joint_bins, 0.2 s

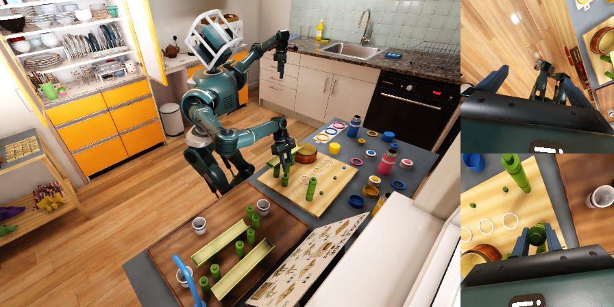R joints 90 45 -100 111 -115 84 -78, 485 -209 158, 32 -19 -93, -53 -85 -1, 30. L joints 146 80 -110 119 -63 115 -116, 302 359 388, 1 0 -100, 34 -94 1, 110. Torso joints 365. Base. Camera 596 -1062 896, -34 71 -62, 92 39 -6

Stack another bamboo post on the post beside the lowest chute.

124 128 126 127 123 124 129 55 128 128 128 128 128 128 128 255 128 128 128 128
